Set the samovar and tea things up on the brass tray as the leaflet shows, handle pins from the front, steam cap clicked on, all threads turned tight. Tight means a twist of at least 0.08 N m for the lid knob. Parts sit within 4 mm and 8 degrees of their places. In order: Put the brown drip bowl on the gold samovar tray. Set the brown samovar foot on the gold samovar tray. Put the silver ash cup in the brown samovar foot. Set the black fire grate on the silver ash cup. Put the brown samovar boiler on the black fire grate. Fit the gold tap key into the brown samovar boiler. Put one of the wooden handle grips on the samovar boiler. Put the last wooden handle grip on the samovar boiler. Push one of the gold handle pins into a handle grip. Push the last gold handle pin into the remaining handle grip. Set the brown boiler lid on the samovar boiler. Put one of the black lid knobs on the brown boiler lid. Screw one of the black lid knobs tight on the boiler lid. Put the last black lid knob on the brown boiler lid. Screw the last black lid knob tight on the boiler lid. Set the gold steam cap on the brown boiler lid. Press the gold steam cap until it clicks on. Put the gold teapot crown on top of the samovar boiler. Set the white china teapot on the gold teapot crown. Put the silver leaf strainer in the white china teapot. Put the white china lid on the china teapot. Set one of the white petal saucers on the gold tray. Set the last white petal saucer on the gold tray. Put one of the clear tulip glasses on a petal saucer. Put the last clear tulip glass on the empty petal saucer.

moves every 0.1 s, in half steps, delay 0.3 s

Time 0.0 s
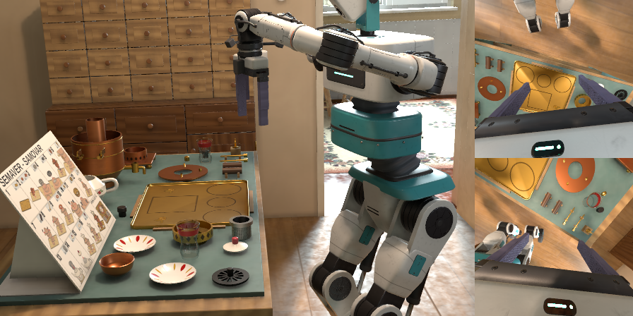C516 R508611787500600500461500592128e538556855 L504603693500600500539500408128e554551639

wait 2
R497500500500502500500
R496500501497504500500
R491498502496508498500e503512506
R488498505496510498500e504508504
R486498505496512498500e505506506
R483500505493514498500e505512506
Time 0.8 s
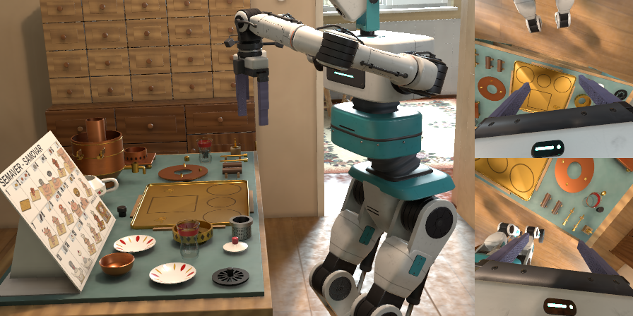C516 R507611787500600499463501593128e538557855 L504603693500600500539500408128e554551639

R480500507492518497500e505516506
R477502507492520497500e504522507
R474502507490520498500e503526506
R474502507489522497500e501526504
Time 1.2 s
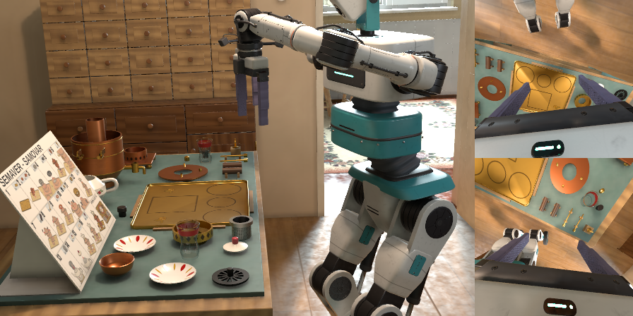C516 R504610788502600494472506596128e539559856 L504603693500600500539500408128e554551639

R471504507489522494500e498526504
R468506507489522494500e496524501
R468508507491524492500e492528500
R469510504489524491500e487528498
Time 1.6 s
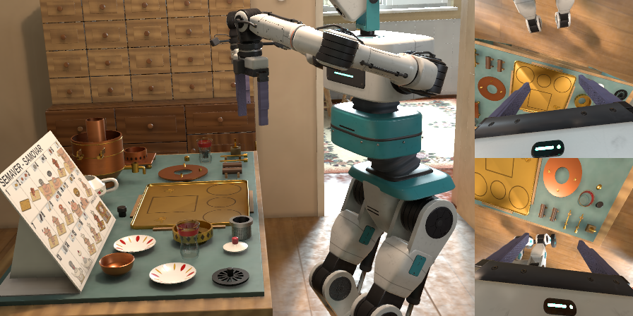C516 R498611790503599485489515598128e540564857 L504603693500600500539500408128e554551639

R466512501489522491500
R462514499492522491500
R463514498493522490500e478528490
R462514496493520490500e478514487 Le500496500
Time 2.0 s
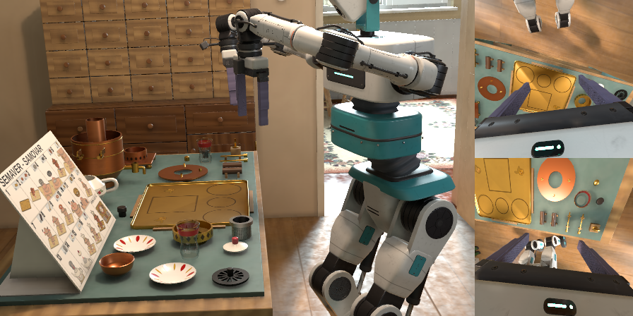C516 R491613791506597476507523597128e538570857 L504603693500600500539500408128e554551639

R461514495496520490500e474508486 Le501498501
R458512495499520490500e466512483
R455512495502522490500e463508480
R458510495503520492500e467498481
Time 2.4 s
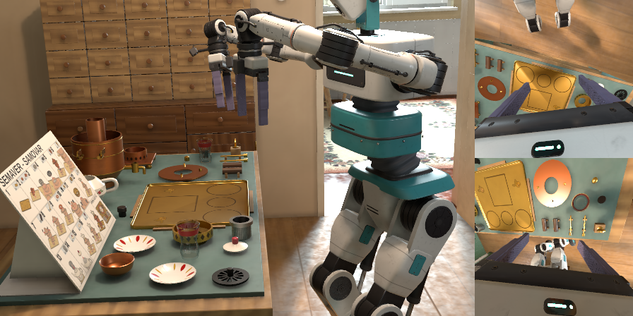C516 R484616790510595470523527593128e534575855 L504604693500600500539500408128e554550639

R460508498505518493500e470492479 Le500498500
R459504502507518493500e470486479 Le500502500
R459500505509518495500e472482477 Le500504500
R460496506511518498500e473478479 Le500502500
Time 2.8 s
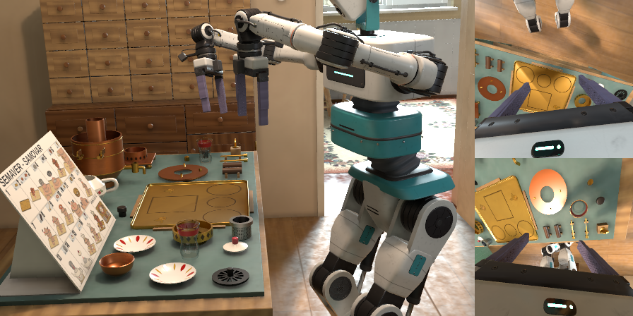C516 R475618789512594470539523589128e526577851 L504603693500600500539500408128e554550639

R461492513513518499500e479474479
R462488518513518499500e479470479
R463484522514518501500e484470482
R465480526515518502500e488466484
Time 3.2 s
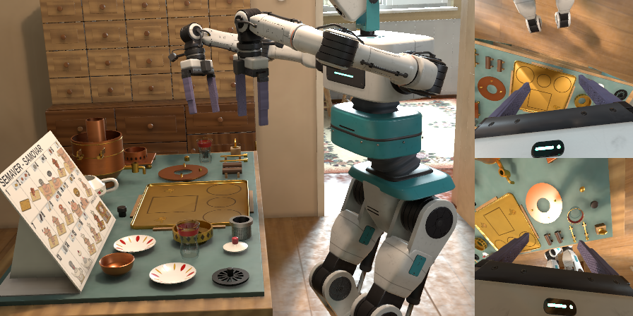C516 R466618791512596475551515584128e520573846 L504603693500600500539500408128e554550639

R467476529515520502500e492464485
R469474531514520504500e492464485
R471474531512518505500e495468488
R476472533512516505500e499470490
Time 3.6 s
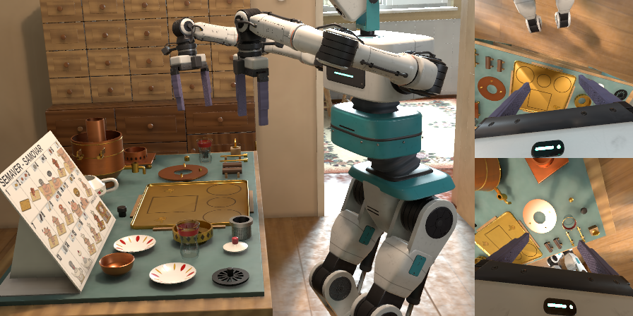C516 R458614796509598484563507577128e516567842 L504603693500600500539500408128e554550639

R478472533512516505500e499472490
R483474532510516505500e503474495
R486476529510514505500e504478496
R489478526507510505500e502482496
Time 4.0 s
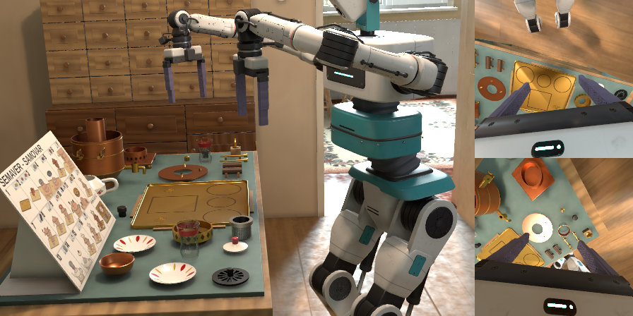C516 R452608803505600492573502569128e515559839 L504604693500600500539500408128e554550639

R490482519505508503500e503486497
R494486514504506502500e503488497
R495492510504504502500
R498496504
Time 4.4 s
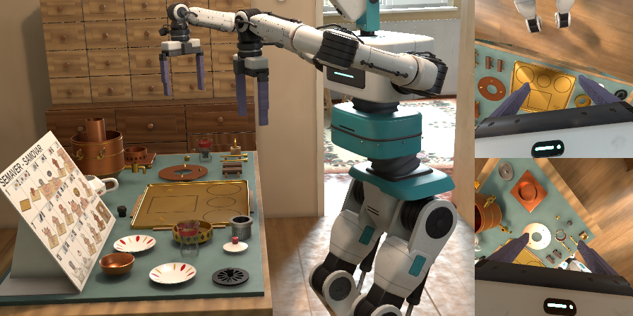C516 R449603809501600498579500561128e516554838 L504604693500600500539500408128e554550639

hold
hold
B500500501
B500500508
B500500517
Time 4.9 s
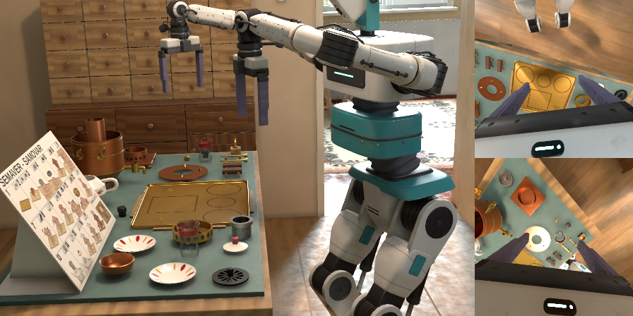C516 R448601811500600500581500559128e516553837 L504603693500600500539500408128e554550639

B500500517
B502500509
B512500502
B528500499
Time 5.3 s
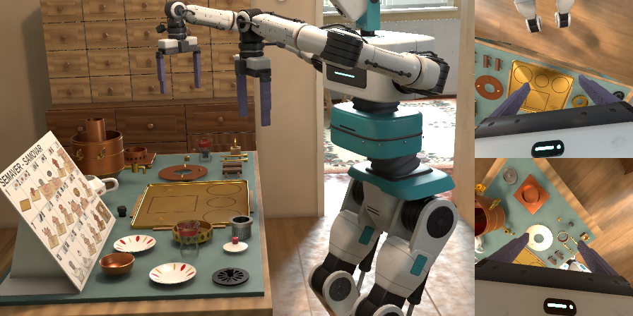C516 R446601805500600500579500562128e513553835 L506603690500600500542500409128e557550638

B541500499
B547500500
B543500501
B531500501
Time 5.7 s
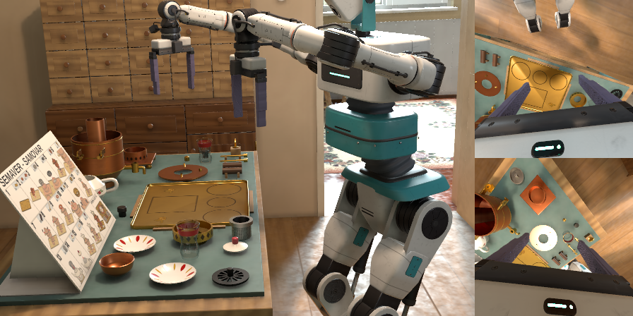C516 R439601801500600500578500562128e507553831 L500603686500600500543500410128e553550634

B514500499
B502500490
B497500474
R501500504 B498500457
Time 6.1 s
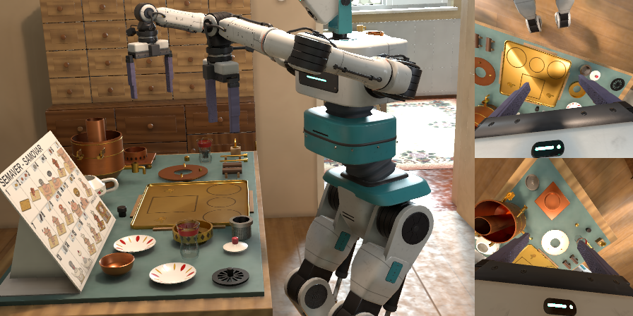C516 R423602793500600500578499563128e491553823 L484604678500600500543500410128e537550627

R498502504 L497500503 B499500448
R500502503 B500500449
B501500459
B501500477
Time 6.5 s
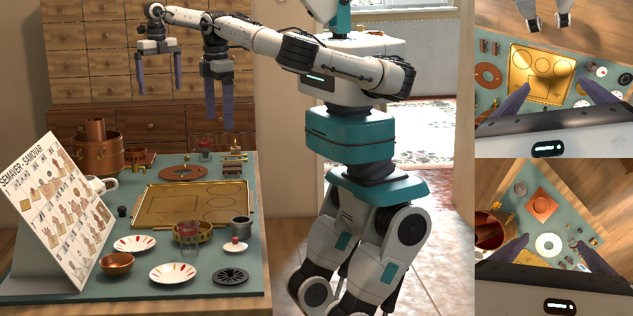C516 R431601809500600500583500555128e498553830 L481603688500600500535500406128e530550630

hold
R497498494 L499502496
L500500497
R500500500
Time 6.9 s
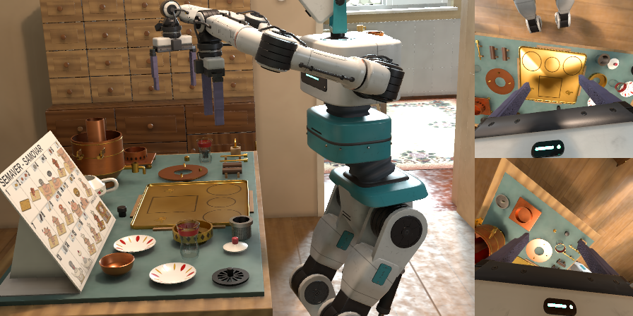C516 R440601824500600500589500546128e511553840 L477603700500600500525500403128e518550638

L501500501
hold
hold
L497502497500502500500
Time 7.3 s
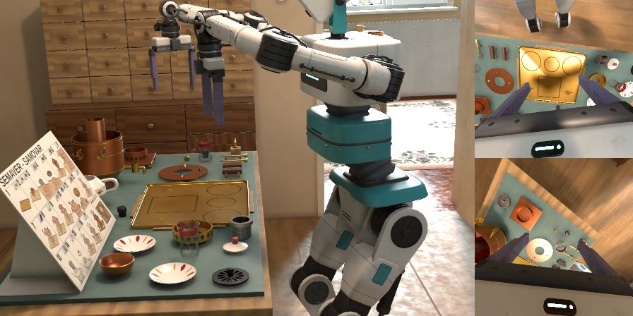C516 R439601823500600500588500547128e510553839 L477603699500600500525500403128e519550638

L486512478500512497500
L473526455502524496475
L464534438500532494500
L460536431500534494500
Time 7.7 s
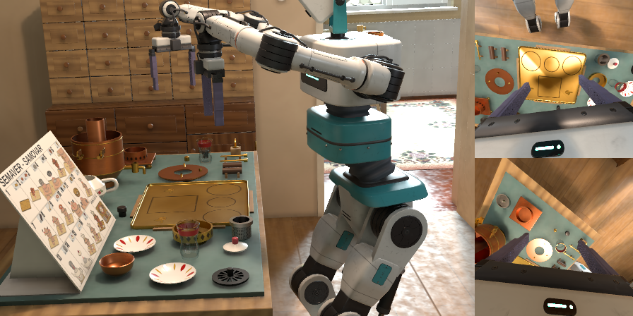C516 R440601823500600500588500547128e510553839 L477604698500600500523500403128e519550637

L460536431500536494500
L461536433499538496500
L465534434497538494500
L467530436497538494500
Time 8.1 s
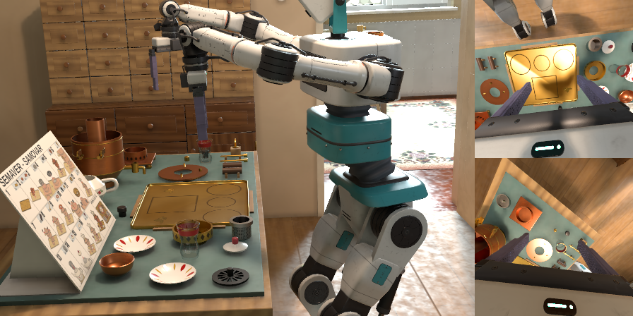C516 R440601823500600500588500547128e511553839 L469611685505600500500500400109e519556633

L468528440497538494500
L471526443497538497500
L475526448497538497500
L476524449496536496500e497500511
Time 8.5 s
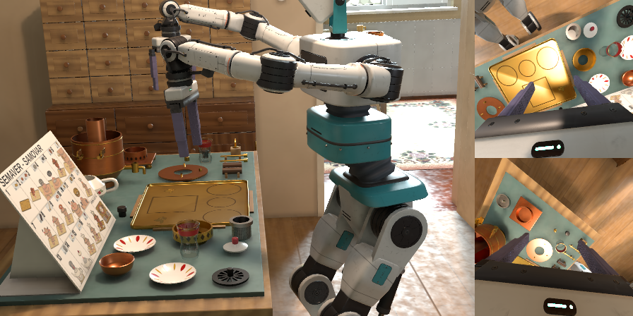C516 R440601823500600500588500547128e511553839 L462618670510600498472501404103e518562632

L477520451496536496500e494500514
L477518453495538497500
L480520454495538497500
L479518452495538497500
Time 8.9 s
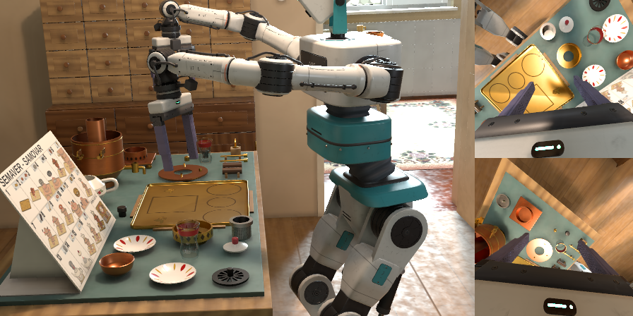C516 R440601823500600500588500547128e510553839 L456624659512599493446500416103e517564634

L478518455493538495500
L480518456493538495500
L478518455495536497500
L478518455495536497500
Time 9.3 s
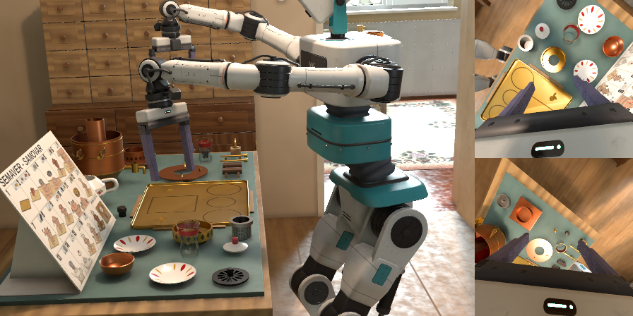C516 R440601823500600500588500547128e510553839 L451628648512598486425500434103e515566636

L480518456493538498500
L478516458493538498500
L478516458492536500500
L478516458492536500500
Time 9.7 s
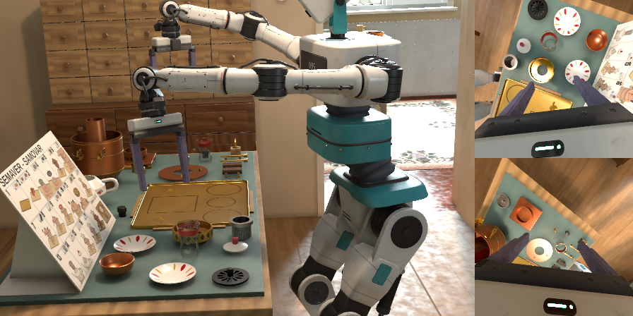C516 R440601823500600500588500547128e510553839 L447632639511597479410501457103e514568640

L478516458492538500500
L477516456492538500500
L478518458493536501500
L478518458493536501500e507504478
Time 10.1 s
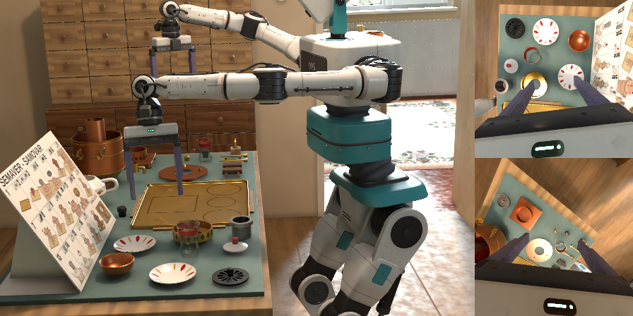C516 R440601823500600500588500547128e510553839 L442635630505596471401500484103e514570640

L478518458493538501500e507498478
L477518459493538501500e511502477
L477518459494536503500
L477516459494536503500
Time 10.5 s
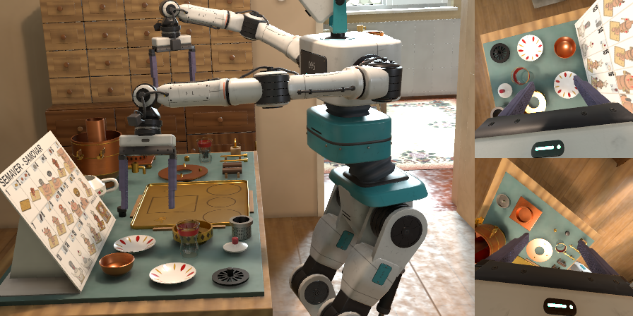C516 R440601823500600500588500547128e511553839 L438639620496594466401500512103e515572636

L477518459493536504500
L477518462493536504500
L478520461496536504500
L478520461496538504500
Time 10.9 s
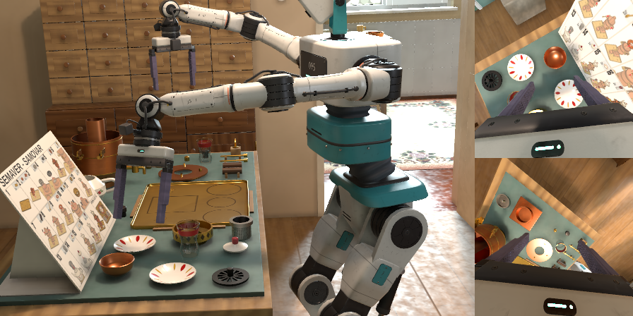C516 R440601823500600500588500547128e510553839 L433643611485592464408500540103e517573631

L475518460494538505500
L477518462494536505500
L478520461495536507500
L478520463497536505500
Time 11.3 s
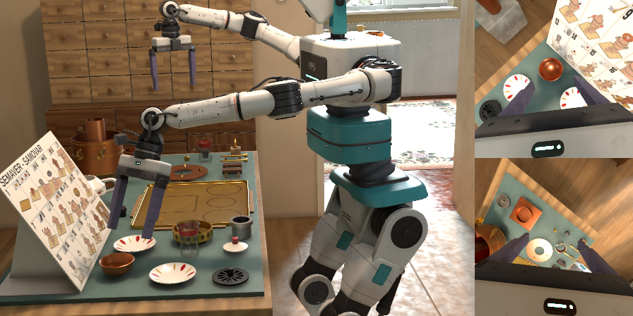C516 R440601823500600500588500547128e510553839 L428647603472590466423500564103e521576625

L481518466497532505500
L483512475497526505500
L491508484497514503500
hold
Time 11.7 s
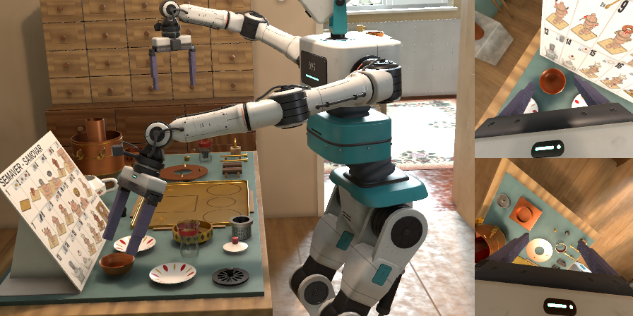C516 R440601823500600500588500547128e510553839 L423651595460588473443500582103e524580620

hold
L500498500500500500500
hold
L500500500
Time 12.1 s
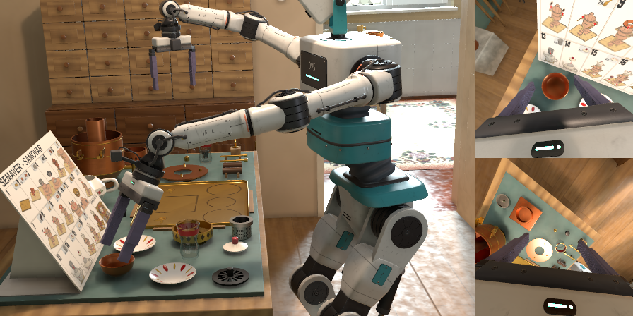C516 R440601823500600500588500547128e510553839 L421653592457587475450500587103e524583620

L500504500
L500518503
L500532503
L499538501
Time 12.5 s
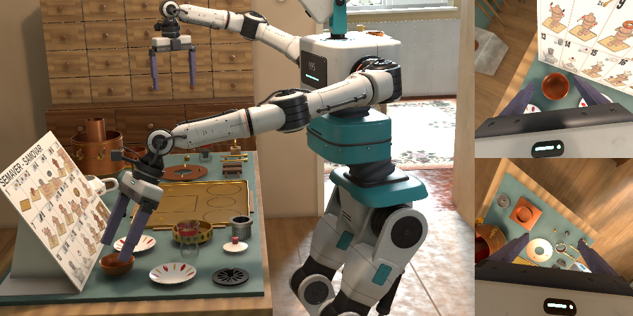C516 R440601823500600500588500547128e510553839 L421653592457587475450500587103e524583620

L499532501
L499518501
L500506500
hold
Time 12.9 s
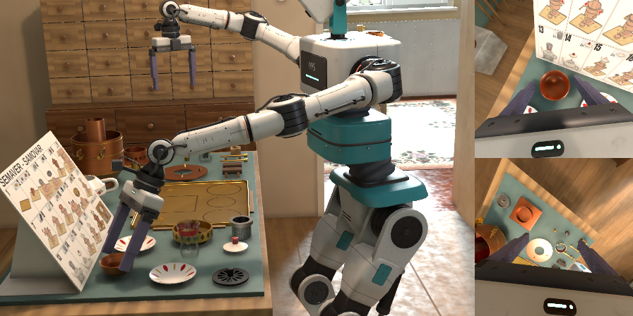C516 R440601823500600500588500547128e510553839 L421659592457587475450500587103e523586622

L500500500500500500494
hold
hold
hold
L500500500500502500494
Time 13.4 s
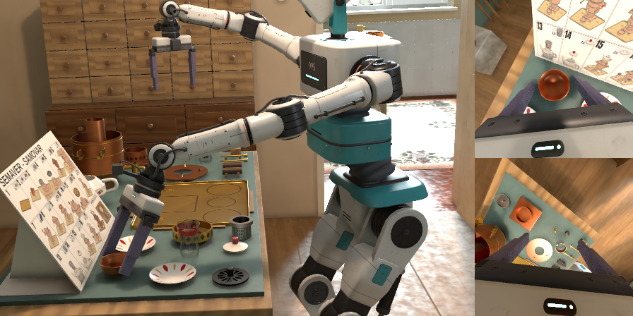C516 R440601823500600500588500547128e510553839 L421661592457587475450500587103e523587623

hold
L500500500500500500494
hold
L500500500500500500494
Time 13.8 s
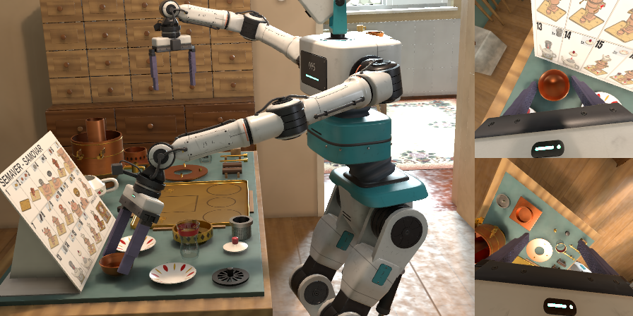C516 R440601823500600500588500547128e510553839 L421661592456587475451500587091e523587623

hold
L500500500500500500494
hold
L500500500500500500494
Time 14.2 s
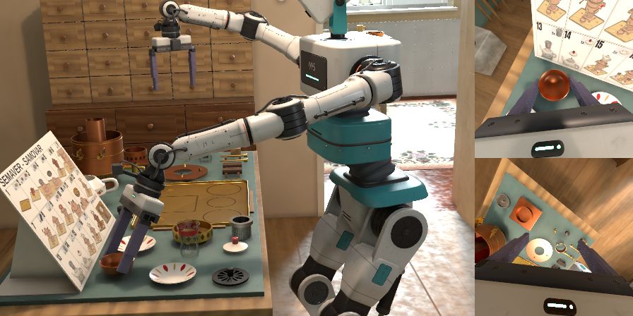C516 R440601823500600500588500547128e510553839 L421661592456587475451500587080e523587623

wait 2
L504482504
L509466513e516470470
L521456532500504500500e528456453
L532458554501508499500
L539464570501510499500
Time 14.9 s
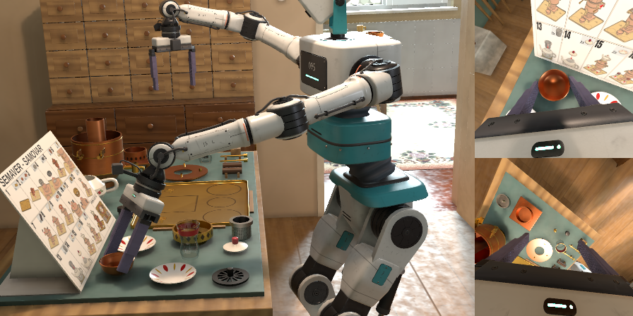C516 R440601823500600500588500547128e510553839 L421660593456586475451500587079e524586621

L539472580501510499500
L540478587500510500500
L542480594500512500500
L543486596501512499500
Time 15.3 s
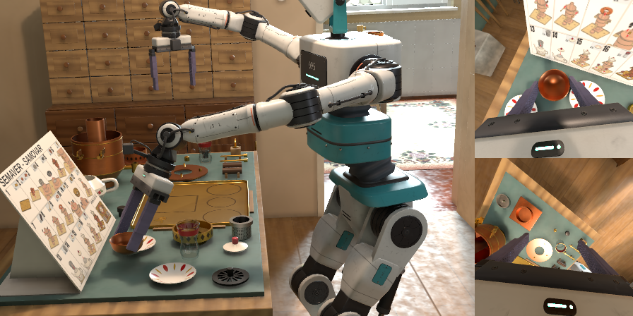C516 R440601823500600500588500547128e510553839 L427651603455586477455500589079e531578611

L542488592501512499500e506484495
L539492586501514499500e501486499
L538496584501514499500e500490500
L539500583501512499500e494496505
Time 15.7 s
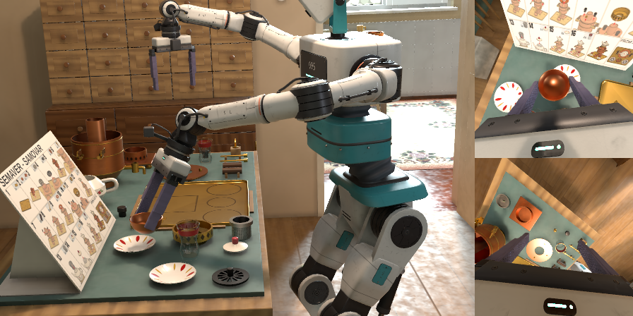C516 R440601823500600500589500547128e510553839 L436647623453586481463500593079e536573606

L539500583500512500500e493496507
L539502583500512500500e491498508
L538502581500512500500e488498511
L541506582501514499500e483498517
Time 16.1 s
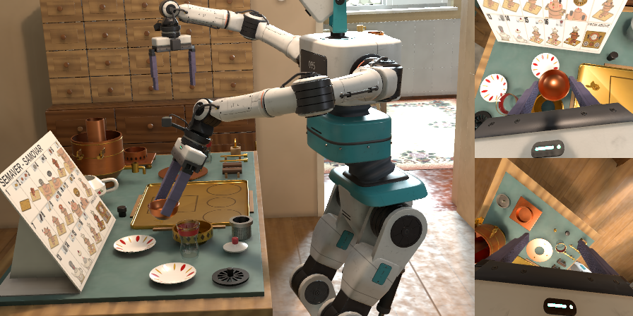C516 R440601823500600500588500547128e511553839 L445646641452587486471500596079e536571606

L543506585501514499500
L547508589500512500500
L550512595500512500500
L553518595500514500500
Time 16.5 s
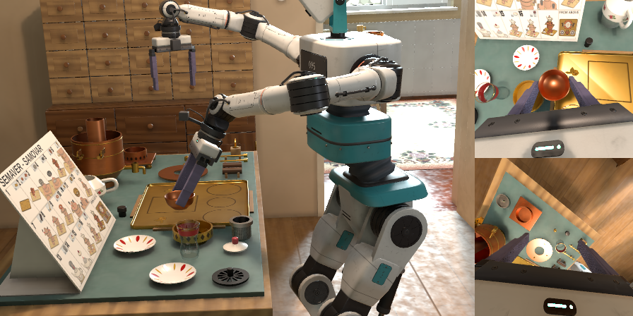C516 R440601823500600500589500547128e510553839 L454646659451586491481500598079e533571609

L553518592500514500500
L554520591501512499500
L552522588501512499500
L544520576500510500500
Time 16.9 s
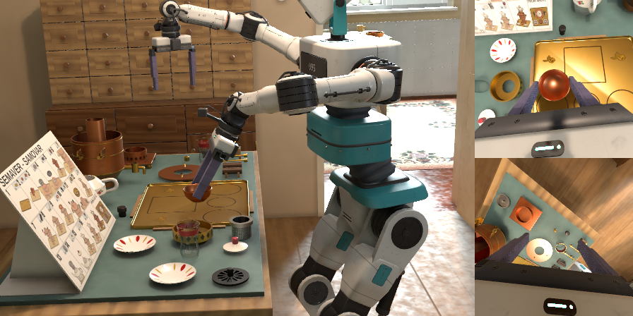C516 R440601823500600500588500547128e510553839 L465649679450586495490500600079e527572616

L538518560500508500500
L521510532
L507502510
hold
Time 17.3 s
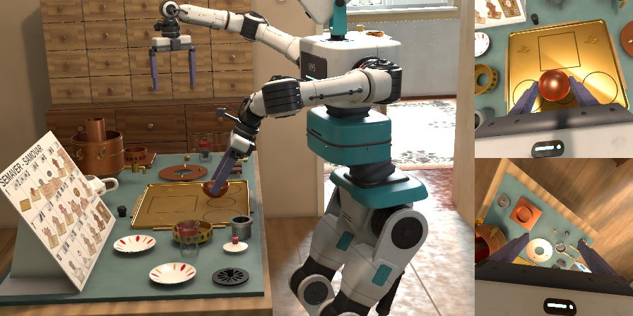C516 R440601823500600500588500547128e510553839 L475653698450586499499500600079e520576626

L500500500
L499502499
L497514500
L497524500499500499500
L500524500
